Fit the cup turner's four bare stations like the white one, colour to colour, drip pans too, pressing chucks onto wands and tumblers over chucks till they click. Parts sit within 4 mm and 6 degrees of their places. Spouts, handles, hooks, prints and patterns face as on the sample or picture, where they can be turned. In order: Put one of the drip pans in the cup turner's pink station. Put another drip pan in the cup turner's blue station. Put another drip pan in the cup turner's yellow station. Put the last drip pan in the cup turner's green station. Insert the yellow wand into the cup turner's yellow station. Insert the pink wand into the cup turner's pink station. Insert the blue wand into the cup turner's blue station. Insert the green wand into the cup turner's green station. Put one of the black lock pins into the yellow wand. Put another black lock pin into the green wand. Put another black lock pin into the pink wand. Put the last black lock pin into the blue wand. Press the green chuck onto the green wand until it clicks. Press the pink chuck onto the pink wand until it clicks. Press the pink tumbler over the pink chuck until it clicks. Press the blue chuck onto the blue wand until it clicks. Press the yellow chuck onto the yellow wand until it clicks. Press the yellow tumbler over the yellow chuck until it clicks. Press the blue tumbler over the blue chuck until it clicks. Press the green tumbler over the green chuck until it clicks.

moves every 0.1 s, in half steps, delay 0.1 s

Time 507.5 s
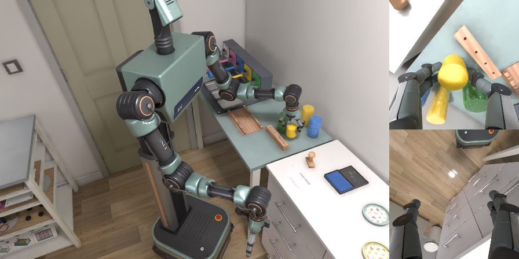C541 R531761386500600500548500587126t500425646i512574647m488574647e462713424 L598757528514598512412507547043t500530645i512471646m488470646e521712560

L437446515525504471500
L434452529525502471500
L435464545524500473500
L437474556524498473500
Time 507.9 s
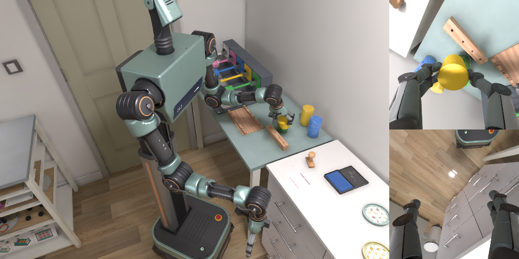C541 R531761386500600500548500587126t500425646i512574647m488574647e462713424 L586745531535589528416517552043t500530645i512471646m488470646e502718556

L438482566527500471500
L441486573527500469500
L444490576527502471500
L444494576528502473500
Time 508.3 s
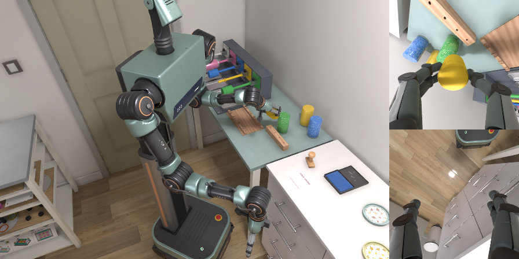C541 R531761386500600500548500587126t500425646i512574647m488574647e462713424 L574740545552574543420524555043t500530645i512471646m488470646e477716559

L444496576530502476500
L444496578530500476500
L442496579530500474500
L442498579530500474500
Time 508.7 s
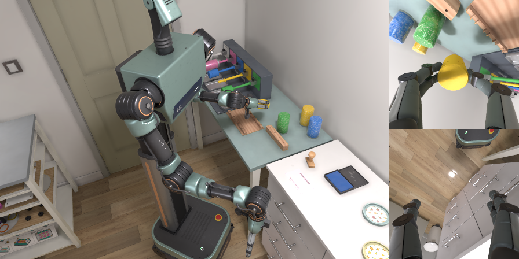C541 R531761386500600500548500587126t500425646i512574647m488574647e462713424 L563739561564553555426526562043t500530645i512471646m488470646e456706568

L442498577530500476500
L442500575530500476500
L441500573528500473500
L438500574527502471500
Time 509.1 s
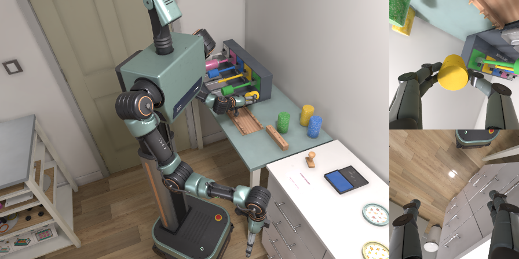C541 R531761386500600500548500587126t500425646i512574647m488574647e462713424 L551738577572528564431525568043t500530645i512471646m488470646e445693579

L434502576527502471500
L432502577526504473500
L425500580526504473500
L423500581526504475500
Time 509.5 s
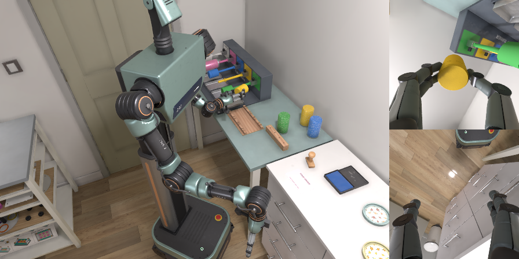C541 R531761386500600500548500587126t500425646i512574647m488574647e462713424 L538738593576500565437524574043t500530645i512471646m488470646e443685587

L423500579526504477500
L421502579525506481500
L417506580523510487500
L419512578520514492500
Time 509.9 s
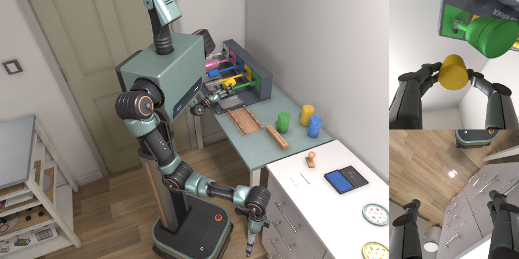C541 R531761386500600500548500587126t500425646i512574647m488574647e462713424 L521738610577476559445519581043t500530645i512471646m488470646e445681592

L422524577516516503500
L426536574509516514500
L435544572503518523500
L450546569497516530500
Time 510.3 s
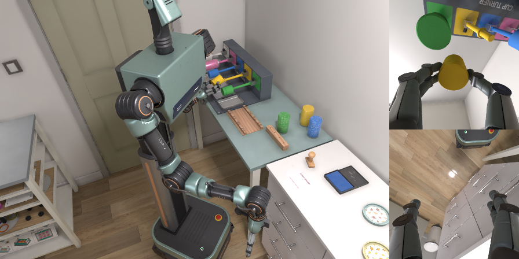C541 R531761386500600500548500587126t500425646i512574647m488574647e462713424 L505743626584471545455508589043t500530645i512471646m488470646e446681594

L468544563497514532500
L482538555495514530500
L495530542497510524500
L504520529499508516500
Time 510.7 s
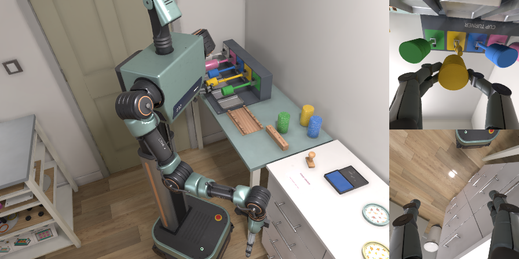C541 R531761386500600500548500587126t500425646i512574647m488574647e462713424 L498752638593490535465502594043t500530645i512471646m488470646e449682596

L503510515498504510500
hold
hold
hold
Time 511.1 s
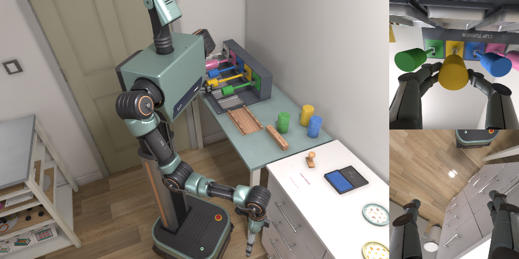C541 R531761386500600500548500587126t500425646i512574647m488574647e462713424 L498755642595498531469500595043t500530645i512471646m488470646e451682598

hold
hold
L500500498
L502500498
hold
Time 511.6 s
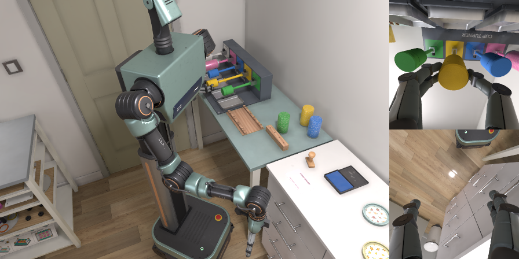C541 R531761386500600500548500587126t500425646i512574647m488574647e462713424 L498755642595499532468500595043t500530645i512471646m488470646e451682598

hold
hold
L504498499
L510498500500498500500
L516498503
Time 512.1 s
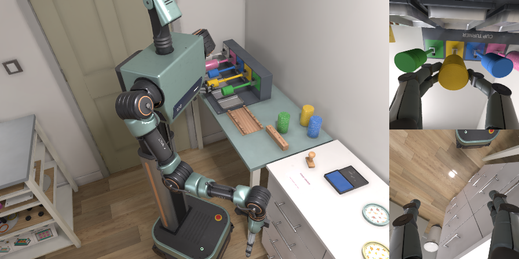C541 R531761386500600500548500587126t500425646i512574647m488574647e462713424 L499755642595498532468500595043t500530645i512471646m488470646e451682598

L523498507
L540500513
L553502518
L551500517
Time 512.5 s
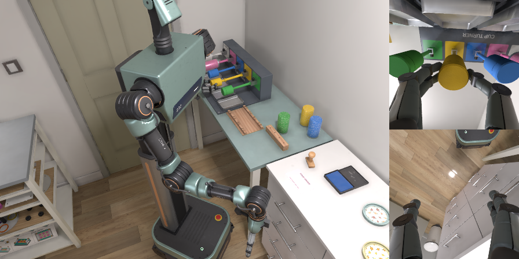C541 R531761386500600500548500587126t500425646i512574647m488574647e462713424 L506755644595498532468500595043t500530645i512471646m488470646e453681600

L542500515
L540498513
L546498514
L546500514
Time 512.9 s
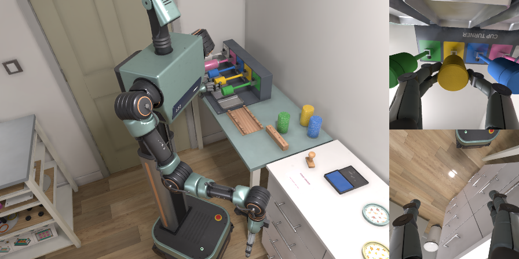C541 R530761386500600500548500588126t500425646i512574647m488574647e462713424 L511755647594499533467500594042t500529644i512471646m488470646e457681602

L541502511
L523502505
L505500497
L495500495
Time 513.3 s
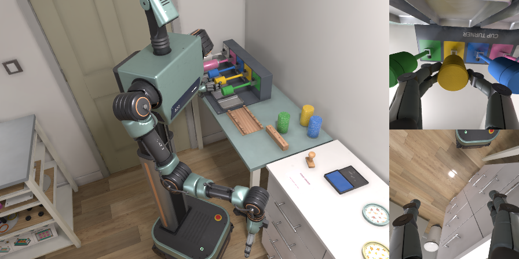C541 R530761386500600500548500587126t500425646i512574647m488574647e462713424 L511755647595499532468500595042t500529644i512470646m488469646e457681603

L491500494
L493498496
hold
hold
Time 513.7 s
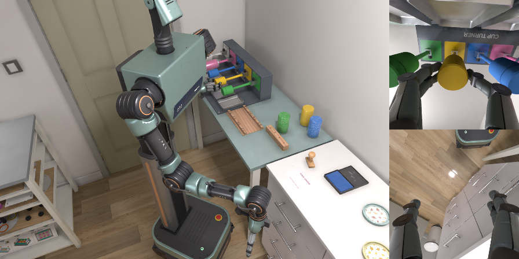C541 R531761386500600500549500587126t500425646i512574647m488574647e462713424 L511755646595499532468500595043t500529644i512470647m488469646e456681602

hold
hold
L498498500t500479493i500518495m500518495
L500498500t500495499i500504499m500504499
Lt500501500i500499500m500499500
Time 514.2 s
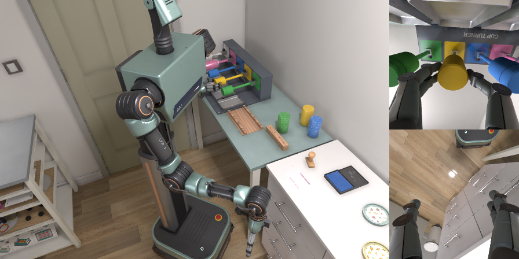C541 R531761386500600500548500587126t500425646i512574647m488574647e462713424 L511755646595499532468500595043t500529644i512470647m488469646e456681602

Lt500502500i500498500m500498500
Lt500503500i500497500m500497500
L496498499t500505500i500494500m500495500
L483498494t500515501i500486500m500487500
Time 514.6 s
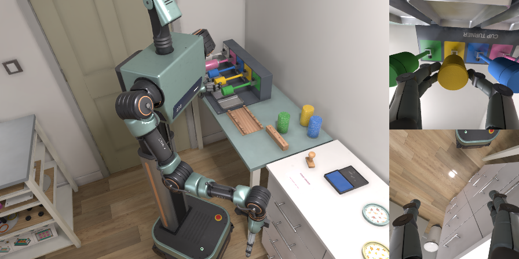C541 R531761386500600500548500587126t500425646i512574647m488574647e462713424 L511755646595499532468500595049t500532644i512467647m488466646e456681602

L466500486t500517501i500484500m500485500
L454504476500498500500
L453510463498496500500
L469524438495492503500
